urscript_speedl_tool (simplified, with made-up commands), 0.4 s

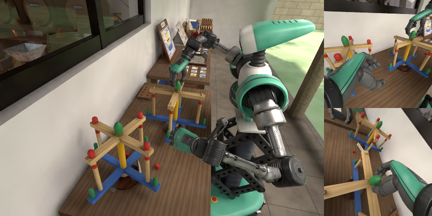R 96 463 921, 0 100 1, -80 0 -61, 33, tips 16 23 125, 24 71 125, 6 70 125, -10 41 57, -22 41 52. L 108 523 561, 15 76 63, 85 22 -47, 46, tips 15 -16 124, 21 -78 125, 4 -77 125, -13 -78 121, -28 -80 109. Base. Camera 774, 1 56 83, 100 -2 0

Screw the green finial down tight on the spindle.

right: speedl(in_tool([-0.001, -0.001, 0.000, 0.01, -0.01, -2.06]), a=5)
right: rq_move(162)
right: set_thumb([-0.002, -0.003, 0.000])
right: set_index([0.000, 0.003, 0.000])
right: set_middle([0.000, 0.002, 0.000])
right: set_ring([0.000, 0.000, 0.006])
right: set_little([0.000, -0.001, 0.008])
left: speedl(in_tool([0.000, 0.000, 0.000, 0.00, 0.00, 0.00]), a=5)
left: rq_move(133)
left: set_thumb([0.000, 0.000, 0.000])
left: set_index([0.000, 0.000, 0.000])
left: set_middle([0.000, 0.000, 0.000])
left: set_ring([0.000, 0.000, 0.000])
left: set_little([0.000, 0.000, 0.000])
set_base([0.000, 0.000, 0.000])
